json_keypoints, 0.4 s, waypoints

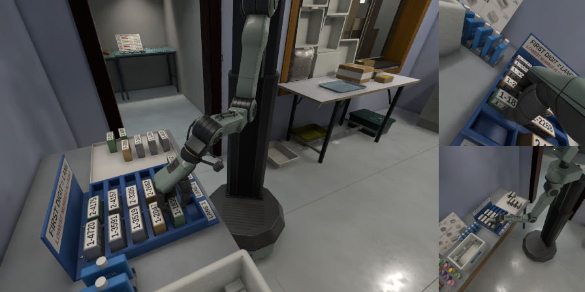R 618 -226 78, 2 -2 -100, 55 -84 3, 16, tips 20 32 148, 20 79 150, 9 54 76, -13 51 68. Base. Camera 1047 -25 587, -84 -12 -54, -13 99 -1
{"arm": {"points": [616.0, -223.7, 198.2, 608.4, -211.1, 77.8, 627.9, -240.9, 78.7], "thumb": [19.5, 31.6, 148.5], "index": [20.3, 79.0, 149.9], "middle": [8.6, 53.7, 76.3], "ring": [-13.3, 51.4, 67.8]}, "base": [0.0, 0.0, 0.000]}

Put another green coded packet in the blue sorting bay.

{"arm": {"points": [615.9, -223.6, 198.7, 606.7, -208.4, 78.2, 629.9, -243.6, 79.3], "thumb": [19.2, 26.5, 148.6], "index": [19.1, 84.3, 150.1], "middle": [8.6, 53.8, 76.3], "ring": [-13.3, 50.5, 68.3]}, "base": [0.1, 0.0, 0.000]}
